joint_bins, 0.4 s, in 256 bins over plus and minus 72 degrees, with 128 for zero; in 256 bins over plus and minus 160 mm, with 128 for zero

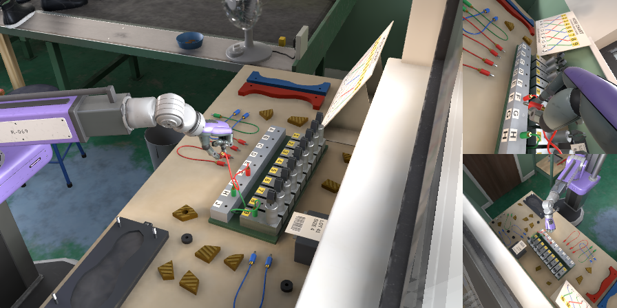R joints -18 96 91 27 -61 -56, 662 290 155, 19 1 -98, 42 90 9, 0, tips 19 37 121, 16 61 122, 7 33 71, -8 29 65, -17 31 57. Torso joints 590. Base. Camera 1142 -647 962, -34 71 -61, 92 40 -4

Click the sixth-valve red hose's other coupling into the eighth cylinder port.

128 124 145 112 153 104 0 128 129 127 128 127 128 128 128 127 128 128 128 128 128 128 128 128 128 128
